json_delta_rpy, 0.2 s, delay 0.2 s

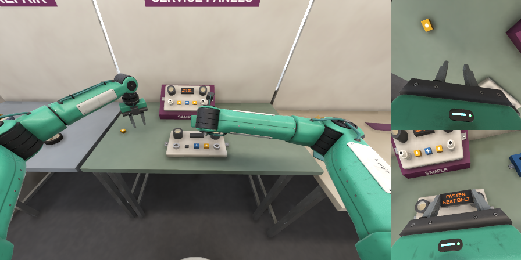R 657 -38 121, 77 -1 -64, 0 -100 1, 77. L 706 288 77, -1 -1 -100, 48 -88 0, 38. Base. Head 0 40. Camera 141 1 512, 76 0 -65, 0 -100 0

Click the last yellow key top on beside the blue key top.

{"right": {"position": {"x": -0.1, "y": 7.6, "z": -17.8}, "grip": 0.61}, "left": {"position": {"x": 6.2, "y": 34.1, "z": -10.5}, "rotation": {"roll": 0.5, "pitch": 0.1, "yaw": 8.2}}}
